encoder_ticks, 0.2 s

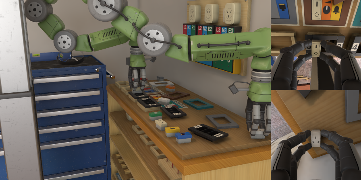R joints 28 41 0 52 142 114 49, 575 -457 43, 0 0 -100, 41 91 0, 20, tips 18 -18 147, 18 18 147, -18 18 147, -18 -18 147. L joints -17 -37 64 77 132 133 -121, 375 101 65, -2 -1 -100, 0 -100 1, 17, tips 18 17 146, 18 -16 147, -18 -17 146, -18 17 146. Torso joints 818. Base. Camera -22 -1155 391, 29 92 -25, 95 -30 -2
2362,2516,2050,2640,3668,3345,2609,20,18,-18,147,18,18,147,-18,18,147,-18,-18,147,1851,1626,2778,2927,3546,3565,666,17,18,17,146,18,-16,147,-18,-17,146,-18,17,146,818,0,0,2048

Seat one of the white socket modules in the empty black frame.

2362,2514,2051,2642,3668,3347,2608,4,18,-16,146,18,15,146,-18,15,146,-18,-15,146,1848,1629,2777,2925,3545,3566,668,2,18,10,144,18,-6,144,-18,-7,143,-18,6,142,818,0,0,2048
